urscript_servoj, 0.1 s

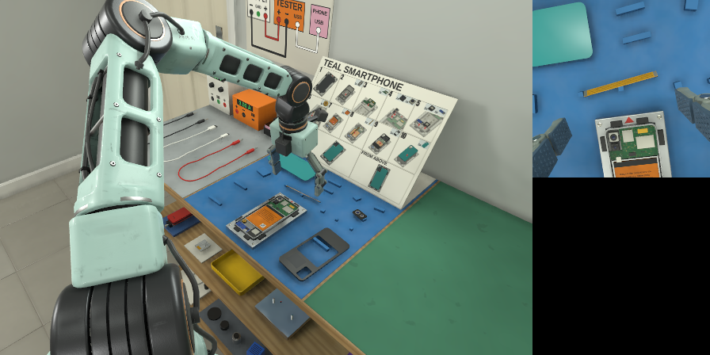R joints -31 59 -54 88 -123 -51 -15, 635 -48 68, 18 -6 -98, -42 -91 -2, 122. Torso joints 404. Base. Camera -120 -171 647, 77 21 -60, 26 -96 0
servoj([-0.5402, 1.0313, -0.9490, 1.5441, -2.1435, -0.8835, -0.2555])
rq_move(30)
set_torso([0.404])
set_base([0.000, 0.000, 0.0000])

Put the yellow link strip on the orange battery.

servoj([-0.4178, 1.1215, -0.9112, 1.3507, -2.1620, -1.0093, -0.2278])
set_base([0.000, 0.000, -0.0001])
